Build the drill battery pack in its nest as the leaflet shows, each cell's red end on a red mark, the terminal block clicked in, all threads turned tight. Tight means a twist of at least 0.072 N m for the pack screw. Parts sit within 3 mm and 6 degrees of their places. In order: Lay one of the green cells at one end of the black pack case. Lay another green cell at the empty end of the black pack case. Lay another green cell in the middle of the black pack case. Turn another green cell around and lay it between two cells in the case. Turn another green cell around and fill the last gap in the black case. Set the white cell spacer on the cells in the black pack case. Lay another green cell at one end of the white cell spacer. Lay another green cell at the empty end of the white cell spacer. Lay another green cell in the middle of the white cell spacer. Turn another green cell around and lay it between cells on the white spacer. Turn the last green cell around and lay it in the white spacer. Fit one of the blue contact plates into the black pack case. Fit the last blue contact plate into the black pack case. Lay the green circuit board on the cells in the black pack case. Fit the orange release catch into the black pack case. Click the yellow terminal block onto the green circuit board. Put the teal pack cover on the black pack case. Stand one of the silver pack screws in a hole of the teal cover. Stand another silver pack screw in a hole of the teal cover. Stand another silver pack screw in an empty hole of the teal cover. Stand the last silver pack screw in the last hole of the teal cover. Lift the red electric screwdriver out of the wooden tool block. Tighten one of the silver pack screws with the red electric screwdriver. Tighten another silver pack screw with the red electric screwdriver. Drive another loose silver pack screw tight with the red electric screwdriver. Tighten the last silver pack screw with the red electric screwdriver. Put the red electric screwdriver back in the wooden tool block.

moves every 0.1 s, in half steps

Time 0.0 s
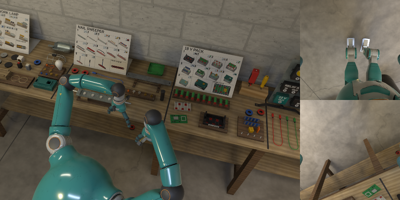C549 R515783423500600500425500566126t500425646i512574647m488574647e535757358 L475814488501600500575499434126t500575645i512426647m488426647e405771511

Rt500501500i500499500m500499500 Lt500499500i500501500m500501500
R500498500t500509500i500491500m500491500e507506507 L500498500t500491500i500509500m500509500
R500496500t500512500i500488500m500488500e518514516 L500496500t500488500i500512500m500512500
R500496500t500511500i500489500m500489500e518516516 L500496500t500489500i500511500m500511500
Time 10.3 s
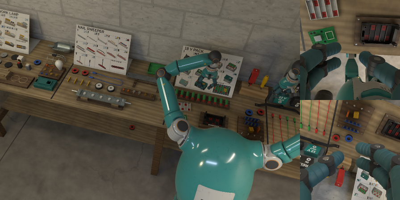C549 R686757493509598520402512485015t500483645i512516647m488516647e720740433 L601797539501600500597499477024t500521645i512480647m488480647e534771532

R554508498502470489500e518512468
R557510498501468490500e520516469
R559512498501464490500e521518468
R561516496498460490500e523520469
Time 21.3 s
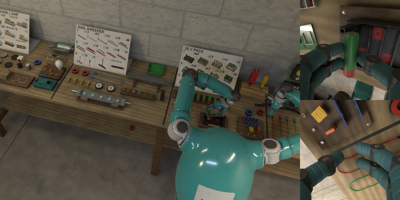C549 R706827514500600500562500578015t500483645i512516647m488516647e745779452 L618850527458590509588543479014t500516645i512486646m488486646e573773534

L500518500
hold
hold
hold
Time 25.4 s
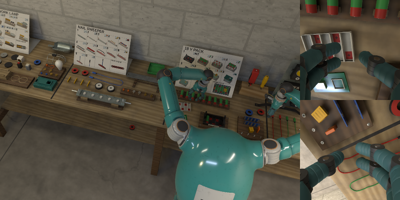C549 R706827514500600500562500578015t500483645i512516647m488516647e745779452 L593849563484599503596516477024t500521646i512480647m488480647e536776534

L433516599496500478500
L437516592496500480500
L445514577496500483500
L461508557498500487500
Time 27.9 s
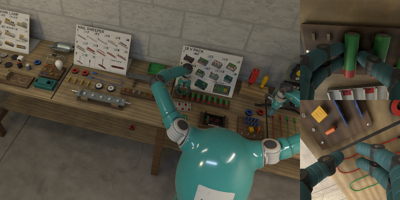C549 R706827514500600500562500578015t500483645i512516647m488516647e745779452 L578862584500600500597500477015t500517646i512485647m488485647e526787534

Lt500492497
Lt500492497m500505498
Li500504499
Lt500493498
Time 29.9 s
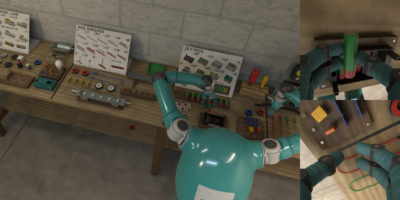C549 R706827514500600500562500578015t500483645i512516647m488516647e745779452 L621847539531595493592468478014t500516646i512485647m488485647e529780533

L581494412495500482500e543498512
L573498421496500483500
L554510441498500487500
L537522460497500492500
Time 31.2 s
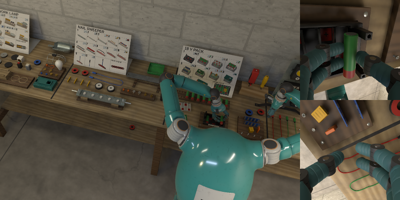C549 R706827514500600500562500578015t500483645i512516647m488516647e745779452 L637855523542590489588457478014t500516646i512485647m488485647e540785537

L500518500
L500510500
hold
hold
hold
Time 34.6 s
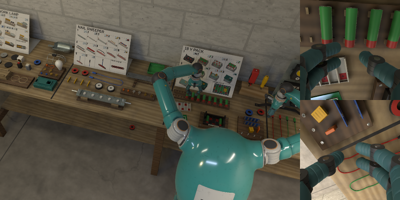C549 R706827514500600500562500578015t500483645i512516647m488516647e745779452 L595851573507600498597492477024t500521646i512480647m488480647e529782534

L453510557503500514500
L472506534503500508500
L487502518
hold
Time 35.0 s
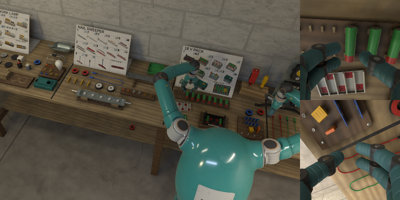C549 R706827514500600500562500578015t500483645i512516647m488516647e745779452 L587852582500600499597499477024t500521646i512480647m488480647e531783535

hold
hold
hold
L501508499
L501520499500502500500
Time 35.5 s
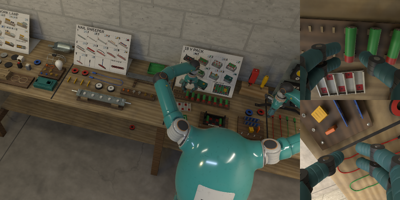C549 R706827514500600500562500578015t500483645i512516647m488516647e745779452 L588853582500600500597499477024t500521646i512480647m488480647e531783535

L501534499
L501538501500502500500
L500534500
L500524500
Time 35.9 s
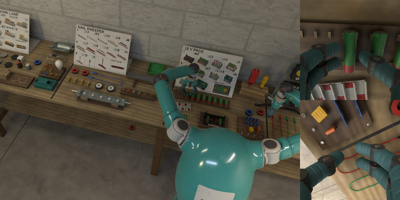C549 R706827514500600500562500578015t500483645i512516647m488516647e745779452 L588861582500600499597500476024t500521646i512480647m488480647e531787536

L500514500
L500508500
hold
hold
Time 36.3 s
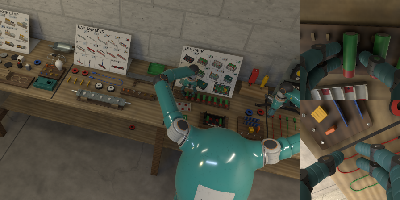C549 R706827514500600500562500578015t500483645i512516647m488516647e745779452 L588863582500600499597500476024t500521646i512480647m488480647e532788536

Lt500495500i500505500m500505500
Lt500494500m500506500
Lt500494500i500505500
Lt500494500i500506500m500506500
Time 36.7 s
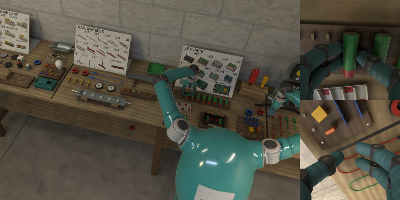C549 R706827514500600500562500578015t500483645i512516647m488516647e745779452 L588863582500600499597499476016t500516646i512484647m488484647e532788536

Lt500497499i500502499m500502499
Lt500494497i500504498m500505498
Lt500492496i500505497m500506497
Lt500493497i500505498
Lt500492497i500506498m500506498
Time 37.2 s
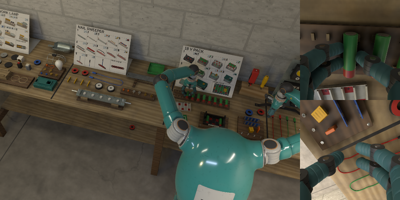C549 R706827514500600500562500578015t500483645i512516647m488516647e745779452 L588863582500600499597499476014t500515646i512484646m488485647e532788536

hold
hold
L501486499
L504472496e498480496
L513460482e500470494
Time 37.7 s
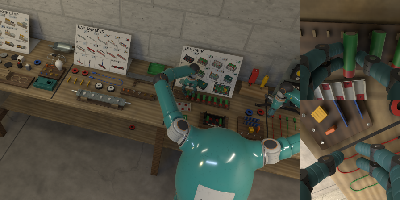C549 R706827514500600500562500578015t500483645i512516647m488516647e745779452 L589859581501600500597499476014t500515646i512484646m488485647e531786535

L524456462
L540462439
L556468418
L565470405
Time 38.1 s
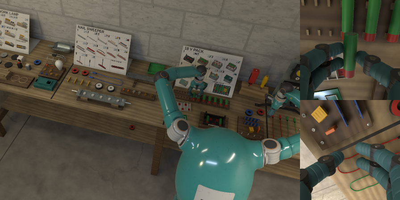C549 R706827514500600500562500578015t500483645i512516647m488516647e745779452 L597852569501600500597499476014t500515646i512484646m488485647e532780534

L569470398
L569470398
L569470398500498500500e547470502
L569472398e555470502
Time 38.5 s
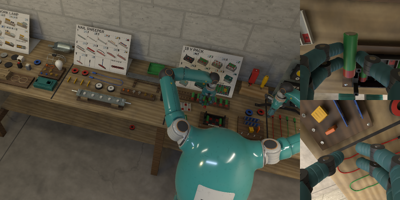C549 R706827514500600500562500578015t500483645i512516647m488516647e745779452 L612845547501600500597499476014t500515646i512484646m488485647e539774535

L565474402e559472500
L556482418
L544494434
L532516453
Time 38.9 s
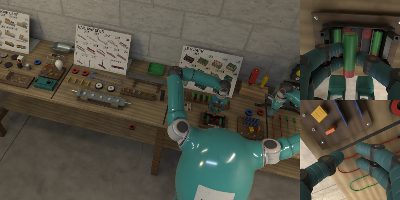C549 R706827514500600500562500578015t500483645i512516647m488516647e745779452 L624841529501600500597499477014t500515646i512484646m488485647e551770535

L521538471
L509560484
L503572494
L500562500
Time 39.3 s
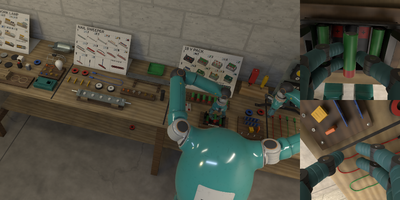C549 R706827514500600500562500578015t500483645i512516647m488516647e745779452 L627855525501600500597499477014t500515646i512484646m488485647e556776537

L500540500
L500520500
L500506500
hold
hold
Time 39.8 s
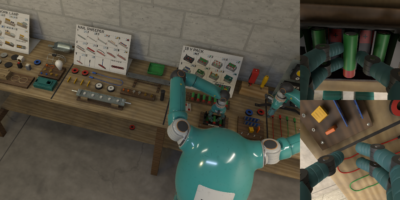C549 R706827514500600500562500578015t500483645i512516647m488516647e745779452 L627859525501600500597499477014t500515646i512484646m488485647e556779537

L501504501
L501508501
L500510500
L500506500t500494498i500504499m500505498
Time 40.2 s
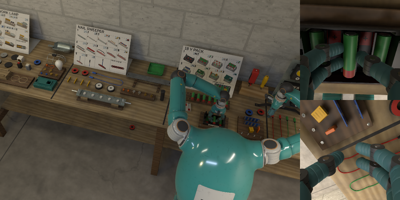C549 R706827514500600500562500578015t500483645i512516647m488516647e745779452 L628860525501600500597499477014t500515646i512484646m488485647e557780538

Lt500498500i500501500m500502500
L500500500t500501500i500499500m500499500
Lt500502500i500498500m500498500
Lt500503500i500497500m500496500
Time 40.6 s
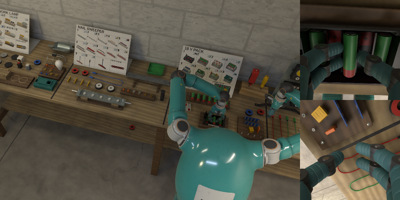C549 R706827514500600500562500578015t500483645i512516647m488516647e745779452 L628860525501600500597499477017t500517646i512483647m488483647e557780538

Lt500504500i500496500m500496500
Li500498500
hold
hold
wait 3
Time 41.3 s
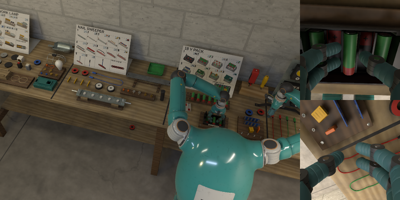C549 R706827514500600500562500578015t500483645i512516647m488516647e745779452 L628860525501600500597499477024t500521646i512480647m488480647e557780538

L500488500
L500472500500502500500e497478494
L499454504
L493442510
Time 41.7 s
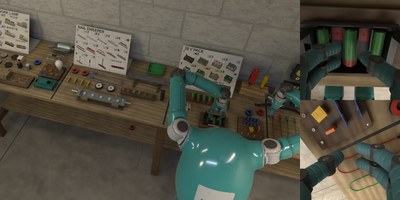C549 R706827514500600500562500578015t500483645i512516647m488516647e745779452 L627853526501600500597499476024t500521646i512480647m488480647e556776537

L488450522
L480462536
L471480555
L462492571
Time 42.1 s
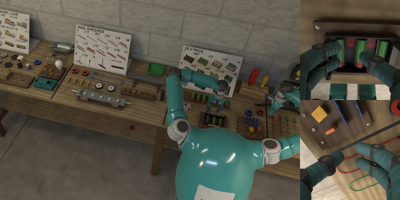C549 R706827514500600500562500578015t500483645i512516647m488516647e745779452 L622846535501600500597499476024t500521646i512480647m488480647e549773536

L453500587500498500500
L447504598
L445504604e464510497
L444504606
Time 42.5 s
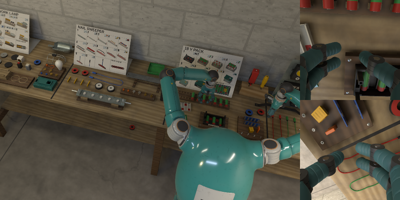C549 R706827514500600500562500578015t500483645i512516647m488516647e745779452 L610847556501600499597499477024t500521646i512480647m488480647e540776535

L444504606
L445506601
L457512582
L467518562
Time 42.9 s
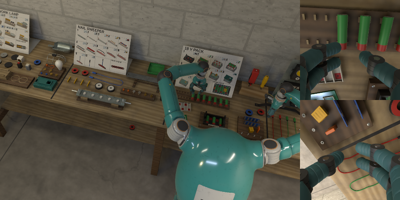C549 R706827514500600500562500578015t500483645i512516647m488516647e745779452 L599849576501600499597499477024t500521646i512480647m488480647e537780536

L480524536
L492524517501498501500
L499516504
L500506500500500500500
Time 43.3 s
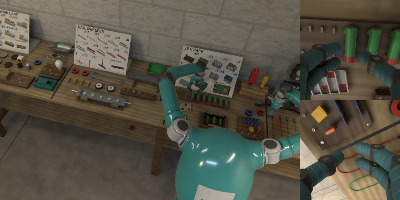C549 R706827514500600500562500578015t500483645i512516647m488516647e745779452 L598853580500600500597500477024t500521646i512480647m488480647e538783536

hold
hold
L501508499
L501518499
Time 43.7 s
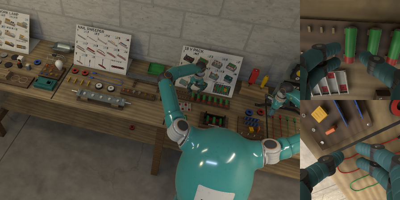C549 R706827514500600500562500578015t500483645i512516647m488516647e745779452 L598854580500600500597500477024t500521646i512480647m488480647e538783537

L501532499500502500500
L500538500
L500534500
L501524499
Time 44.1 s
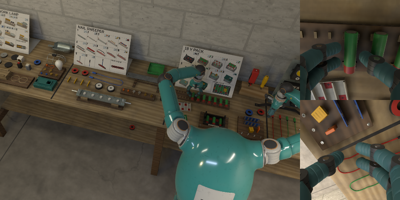C549 R706827514500600500562500578015t500483645i512516647m488516647e745779452 L598861580500600500597500476024t500521646i512480647m488480647e538787537

L501516499
hold
hold
L500500500t500494500i500505500m500505500
